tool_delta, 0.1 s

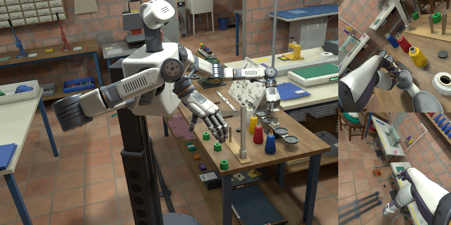R 71 500 861, 0 100 -1, 82 0 -57, 96, tips 15 -12 123, 21 106 124, 4 106 125, -13 107 122, -28 104 102. L 501 861 1658, 1 100 0, 10 0 99, 4, tips 15 -37 124, 24 -55 125, 7 -57 125, -10 -42 56, -22 -42 51. Base. Camera 976, -4 44 90, 100 10 0

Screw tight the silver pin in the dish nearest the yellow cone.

R500501500500500500500t500500500 L500498498500500521496t501483494i498507497m499508496r500500500l500500500 B500500500
